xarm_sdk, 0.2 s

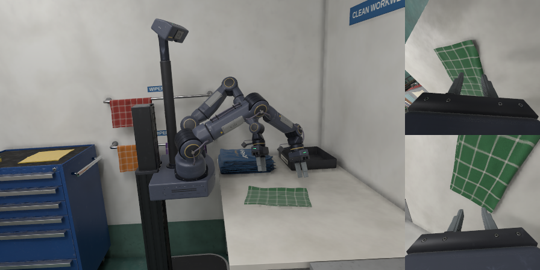R 609 -103 900, 9 -37 -93, -20 90 -38, 41. L 432 3 907, 1 -41 -91, 61 73 -32, 41. Base. Camera 110 -1346 1420, 1 98 -22, 100 -3 -7
right.set_servo_cartesian([608.8, -103.1, 899.6, -157.9, 0.5, -167.4])
right.set_gripper_position(320)
left.set_servo_cartesian([432.3, 2.8, 906.9, -160.6, 15.0, 145.2])
left.set_gripper_position(315)
base.move(0.0, 0.0, 0.0)

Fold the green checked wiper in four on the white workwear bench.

right.set_servo_cartesian([610.7, -122.4, 900.7, -162.1, -1.6, -160.3])
left.set_servo_cartesian([463.4, 2.9, 910.4, -165.7, 15.2, 135.8])
left.set_gripper_position(338)
